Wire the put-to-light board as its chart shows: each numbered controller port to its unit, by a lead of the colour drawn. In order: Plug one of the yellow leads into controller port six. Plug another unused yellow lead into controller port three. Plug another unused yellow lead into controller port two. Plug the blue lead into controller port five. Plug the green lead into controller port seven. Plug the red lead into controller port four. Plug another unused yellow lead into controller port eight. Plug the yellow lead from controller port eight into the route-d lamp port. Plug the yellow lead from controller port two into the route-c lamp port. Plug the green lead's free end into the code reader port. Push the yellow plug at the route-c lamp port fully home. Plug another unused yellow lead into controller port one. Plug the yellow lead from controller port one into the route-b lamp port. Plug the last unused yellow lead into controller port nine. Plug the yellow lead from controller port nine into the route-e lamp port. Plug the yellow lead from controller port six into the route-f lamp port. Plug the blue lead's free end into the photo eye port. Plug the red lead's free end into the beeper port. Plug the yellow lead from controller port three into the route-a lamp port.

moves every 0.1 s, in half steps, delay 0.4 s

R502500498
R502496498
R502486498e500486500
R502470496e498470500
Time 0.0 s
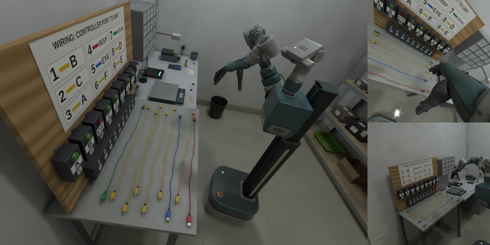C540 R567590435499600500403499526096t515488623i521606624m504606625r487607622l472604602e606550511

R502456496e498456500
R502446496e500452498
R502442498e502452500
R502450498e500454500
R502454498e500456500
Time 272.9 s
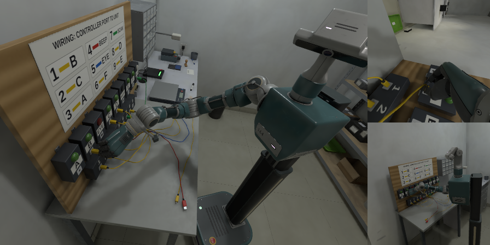C540 R442638357418557506492499400000t518539624i518555625m507544567r490541560l479540554e532633437

hold
hold
R490490503
R494490500
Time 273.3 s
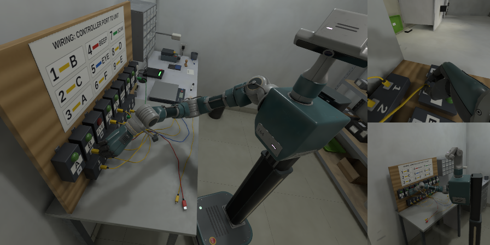C540 R442638357419558506493499400000t516540623i518554625m507545564r490543557l478541552e532633437

R498492498
R500492496
hold
hold
R496492500
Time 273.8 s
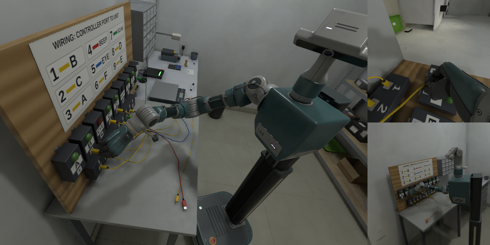C540 R442638357418558506492500400000t516540623i518554625m507545563r490543556l478542551e532633437

R494492500
R490492503
R488492503
R486490503
R484490505
hold
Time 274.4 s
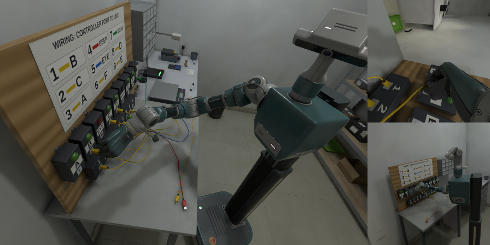C540 R442638357418558506492499400000t516540623i518554625m507545563r490543556l478542551e532633437

hold
hold
R494494500500500502500t501523490i503476488m500500501l500499501
R504496500500500500500t499509496i501491495m500499505r500498504l501498502
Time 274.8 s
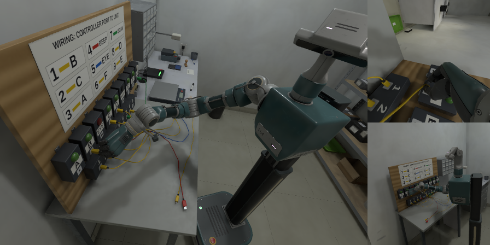C540 R442638357419558506493500400000t517540623i518554625m507545563r490543556l478542551e532633437

R504498500t498492500i499509500m500499509r500497508l500499505
Rt498486501i498515500m500500508r500498506l500498505
Rt498484501i497516501m500500506
R508494498i498510501m500499503r500500502l500500502
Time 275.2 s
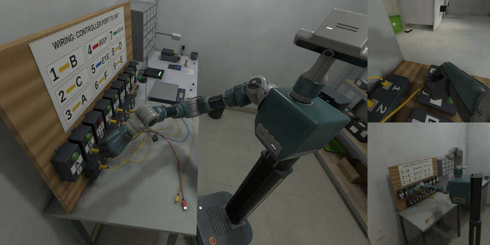C540 R442638357419558505493499400000t518540623i518553625m507545563r490543556l478542551e532633437

R518482497t500496500i499503500m500500502r500500502l501500502
R530468496i500499500m500500501
R544456496498504496500t500501500r500500502l500500502
R558456493494508492500l500500502
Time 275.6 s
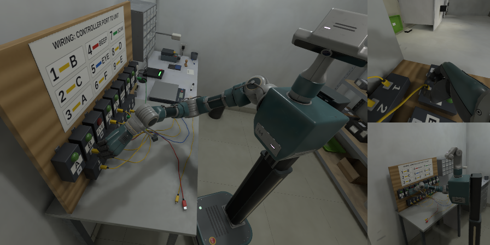C540 R441638357419558506493499400011t515529624i516566625m507544572r490540563l478539556e532633438

R561478489487516487500e515524485
R559506487481522481500
R555524487479526477500
R552526489481526475500
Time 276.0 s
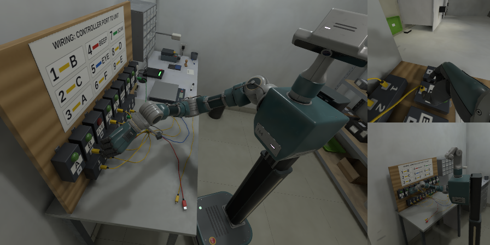C540 R447632357419559506492499400017t515525624i515569625m507544574r490540565l479540558e532633439

R552528489483528475500
R552528489483528477500
R552526489483528477500
R552526489483528477500
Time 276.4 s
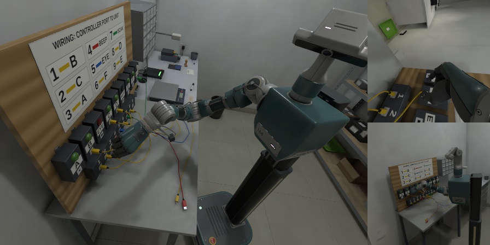C540 R460633355430571509475488404016t515525624i515568625m507544574r490540566l478540560e537640434

R552528489483528477500
R554528489481528479500
R554528491481530481500
R552528491481530481500
